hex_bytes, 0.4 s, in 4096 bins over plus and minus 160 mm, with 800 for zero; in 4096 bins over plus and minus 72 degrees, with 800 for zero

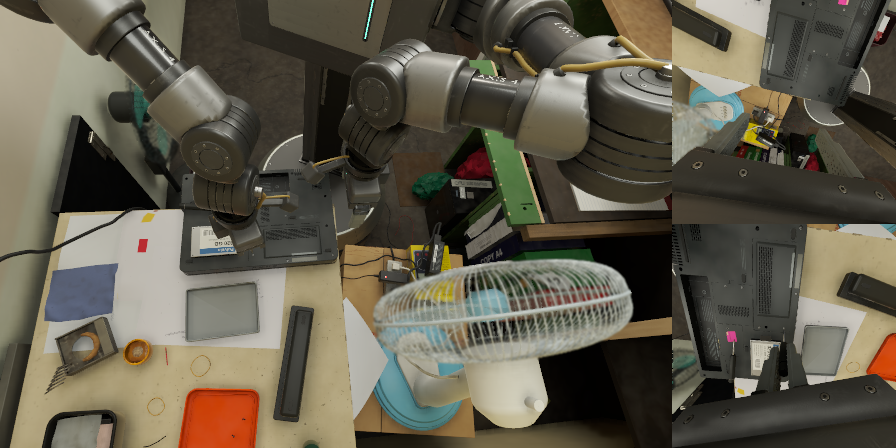R -104 656 230, -1 100 0, 41 0 -91, 10. L 90 602 298, -1 100 0, -11 0 99, 92. Base. Camera 1529, 9 92 37, 99 -10 0

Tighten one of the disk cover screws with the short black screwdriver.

7FE807880800800800FFF800800800800800800293800800800
